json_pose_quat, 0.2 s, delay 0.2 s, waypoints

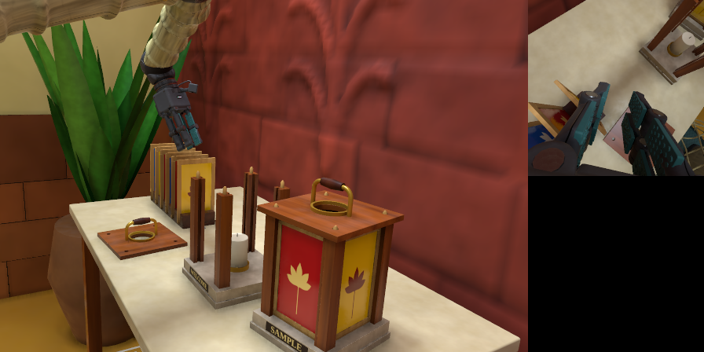R 683 250 1013, 23 -44 -87, -86 -51 3, 28. Base. Camera 223 -915 1233, 50 83 -24, 86 -51 5
{"arm": {"position": [0.683, 0.250, 1.013], "rotation": [0.139, 0.842, -0.475, 0.216], "gripper": 0.028}, "base": [0.000, 0.000, 0.000]}

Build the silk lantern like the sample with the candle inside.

{"arm": {"position": [0.690, 0.297, 1.012], "rotation": [0.097, 0.903, -0.346, 0.237]}}
